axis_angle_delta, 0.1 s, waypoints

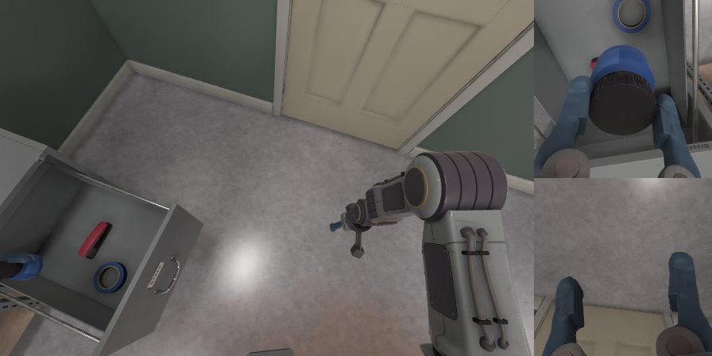R 324 -261 284, 0 0 -100, 0 100 0, 72. L 281 591 427, 0 0 -100, -56 83 0, 49. Base. Camera 216 -5 1024, 36 -3 -93, -9 -100 0

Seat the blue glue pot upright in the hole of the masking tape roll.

right position: 0.0 0.0 -3.7
left position: 0.0 0.0 -3.7; rotation: 0.05 0.04 -1.00 0.8; gripper: 4.0
base: 0.0 0.0 0.0
